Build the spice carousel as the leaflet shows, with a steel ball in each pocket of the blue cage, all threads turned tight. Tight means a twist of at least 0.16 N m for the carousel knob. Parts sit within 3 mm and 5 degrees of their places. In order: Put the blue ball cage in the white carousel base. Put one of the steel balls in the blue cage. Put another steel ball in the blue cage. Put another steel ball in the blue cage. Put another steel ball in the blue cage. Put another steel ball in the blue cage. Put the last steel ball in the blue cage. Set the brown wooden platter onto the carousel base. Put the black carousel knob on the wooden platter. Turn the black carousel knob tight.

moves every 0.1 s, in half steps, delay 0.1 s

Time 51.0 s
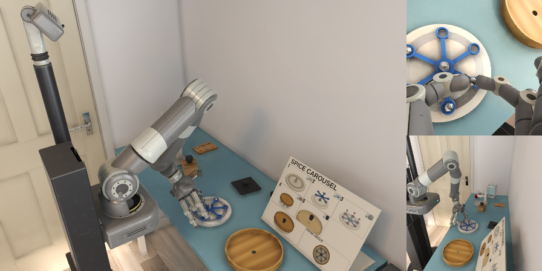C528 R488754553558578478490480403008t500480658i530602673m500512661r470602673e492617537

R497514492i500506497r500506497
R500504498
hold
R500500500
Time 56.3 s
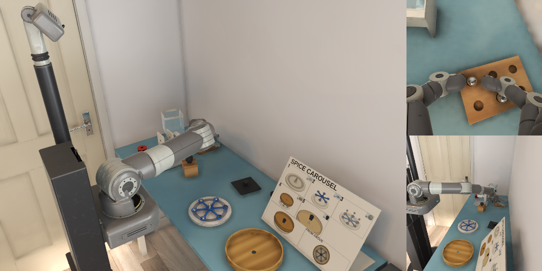C528 R478762706493576564597491521021t500476658i530625657m500520660r470623658e488674570

R502506500t500503500m500495500
Rt500504500m500495500
Rm500495500
Rt500504501m500495500
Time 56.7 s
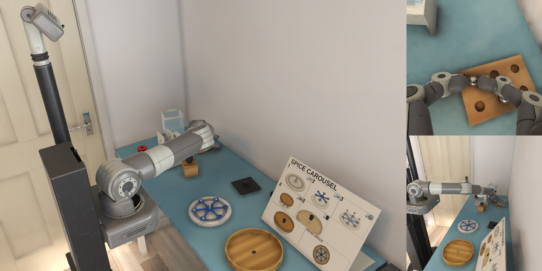C528 R478763706493576564597491521012t500479657i530625657m500514660r470623658e488674570

Rt500504501m500495500
Rt500500499i500499501m500497498r500501499
Rt500501498i500494505m500494495r500497502
R502504498i500493506m500494495r500494505
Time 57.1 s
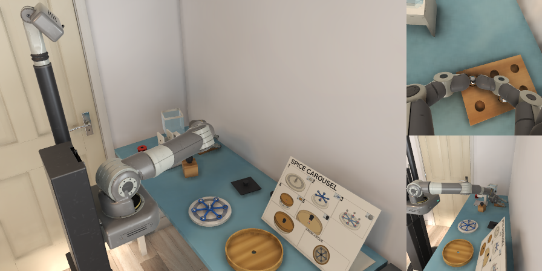C528 R478763706493576564597491521008t500481658i530624657m500512662r470623658e488674570

R504494494t500504499i500492506m500493497r500492506
R505484490502502500500i500492506m500494498r500493506
R518468471504508502500i500492506m500495498r500494504
R532458447504512502500i500492505
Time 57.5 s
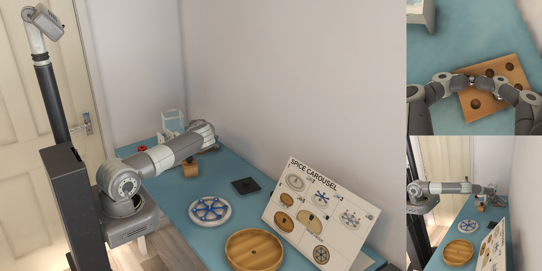C528 R479761705494576565597491520008t500480658i530616664m500511660r470613666e489672569

R545462431504516502500t500504498i500492505m500496498r500502499
R545474427504518502500m500495498e523414454
R541480425504518500500i500495503m500494497e528440448
R538484423504518500500i500495503r500503498e539468435
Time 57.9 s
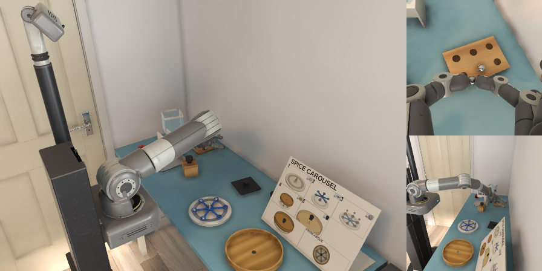C528 R488754692501573568599491508008t500480658i530607670m500512661r470609670e495654560

R540486421502520502500i500495503e547490424
R542484415502522502500r500501499e550500414
R539484409504522500500e547504408
R539486407502522498500e540506413
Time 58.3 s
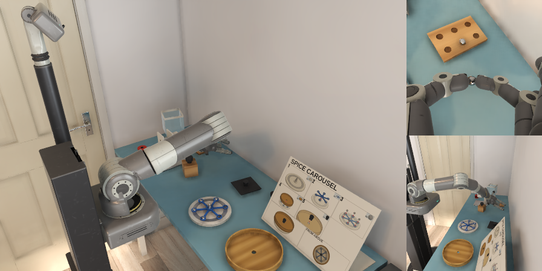C528 R497750674511572569599491493008t500480658i530602673m500512661r470611668e505650543

R537490405500524500500i500499500r500498501e530500420
R533494403500524500500t500504497r500496502e524496420
R531494401500524500500e518498424
R529496400500524500500r500495503
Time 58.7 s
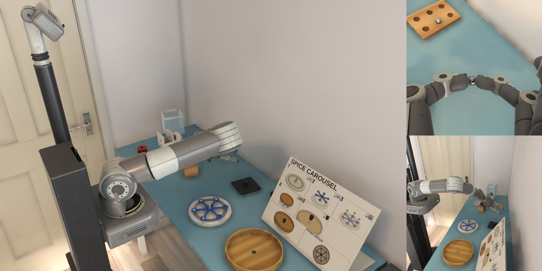C528 R505747653524570567596491476008t500480658i530600674m500512661r470609669e513650524

R525498400498524500500t500504498r500494503
R521500400496526500500e505488435
R519500398496526500500e503492436
R516504397496524500500r500498501
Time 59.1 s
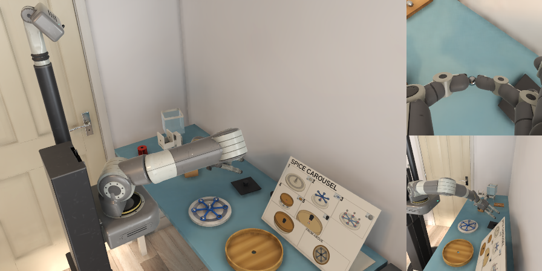C528 R511746631536570561590491458008t500480658i530600673m500512661r470602673e515649507

R514504397494524502500
R510506397494526502500e494480446
R506510397492526503500e494486448
R504512395492526503500e492486448
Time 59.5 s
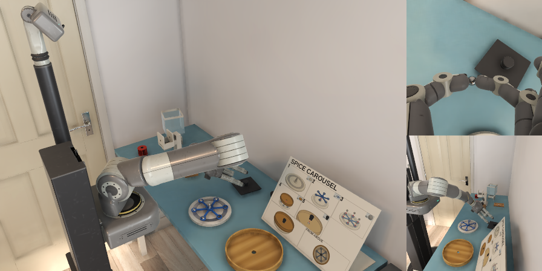C528 R514746608545572552581491442008t500480658i530600673m500512661r470601673e514645494

R502514396492524505500e488484451
R498518398492524507500e487486455
R497524400492524507500e489492457
R495532408492522505500e493504464
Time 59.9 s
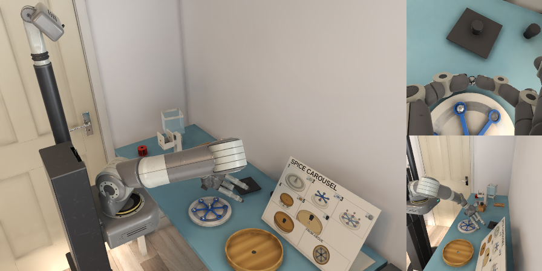C528 R514749585551576541570491429008t500480658i530600673m500512661r470600674e512642482

R494536424492518505500e496512478
R496536452492512505500e501518490
R498528478496506502500e504518502
R499516492i500502499m500496498r500502499e504510502
